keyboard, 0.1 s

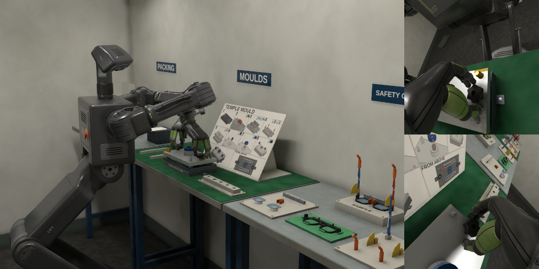R -8 516 2056, 0 100 2, 67 1 -74, 43, tips 11 18 124, 23 76 126, 5 77 126, -10 42 57, -22 41 51. L -113 511 2220, 0 100 -2, 51 2 86, 43, tips 17 -17 124, 23 -76 126, 7 -76 126, -10 -42 57, -22 -41 51. Base. Camera 600, 0 20 98, 100 1 0

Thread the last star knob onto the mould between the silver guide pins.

R> z3 index 0 -2 0 ring 0 0 1 little 0 -1 1 L> z3 thumb -1 -1 0 middle 0 1 0 ring 0 -1 1
